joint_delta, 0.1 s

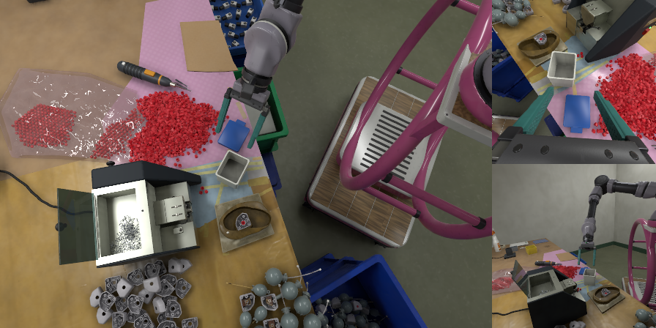R joints 108 70 42 112 4 6 81, 507 -571 824, 63 1 -77, 3 -100 0, 80. Camera 760 -444 1505, -28 -9 -96, -47 88 5

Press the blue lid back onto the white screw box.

R435457426481512519522500
